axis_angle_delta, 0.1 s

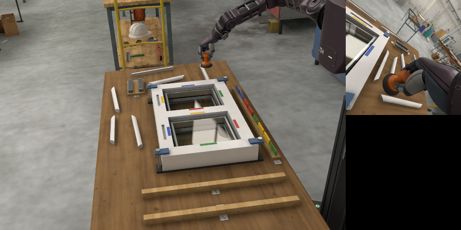R 439 -495 994, 0 -1 -100, 95 -30 0, 11, tips 17 26 104, 21 53 106, 4 46 103, -9 36 47, -18 35 43. Base. Camera 747 1107 1675, -7 -85 -52, -99 11 -5

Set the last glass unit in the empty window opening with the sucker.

position: 2.8 5.7 0.0; rotation: 0.00 0.00 1.00 16.5; gripper: 0.0; thumb: 0.1 1.9 -0.7; index: -0.3 -1.5 -0.5; middle: 0.0 -0.8 -0.5; ring: 0.0 0.0 0.0; little: 0.1 -0.1 0.0
base: 0.0 0.0 0.0
